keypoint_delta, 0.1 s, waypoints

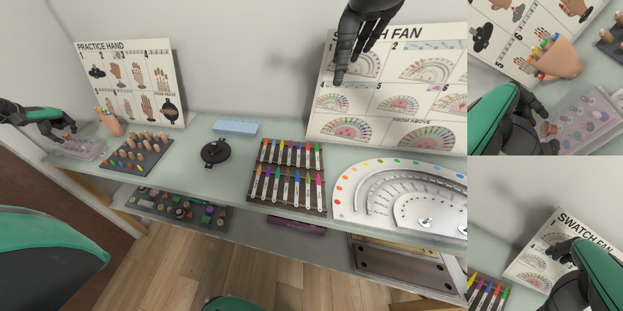R 200 145 370, 0 100 0, 41 0 91, 96, tips 15 -12 123, 21 106 124, 4 106 125, -13 107 122, -28 104 102. L -616 324 472, -20 97 11, -31 5 -95, 21, tips 15 -21 124, 15 -69 125, 7 -44 72, -10 -41 64, -22 -40 58. Camera 402, -7 71 70, 100 10 0

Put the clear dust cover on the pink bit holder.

R500500500499500501501500500 L500498501497499495500499503t500502500i501501500m500500501r500500500l500500500
